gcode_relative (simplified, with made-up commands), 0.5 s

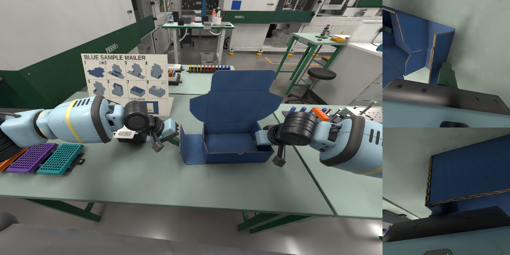R 547 -249 24, 45 4 -89, -11 99 -1, 9. L 505 84 39, 18 -53 -83, -11 83 -55, 0. Base. Head 5 46. Camera 193 8 460, 69 6 -72, 9 -100 0

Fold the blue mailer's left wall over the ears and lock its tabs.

T1 G91 G1 X0.0 Y0.0 Z0.0 A0.0 B0.0 C0.0 S4.4
T2 G91 G1 X-1.2 Y-9.9 Z13.8 A5.5 B0.9 C-0.1 S40.0
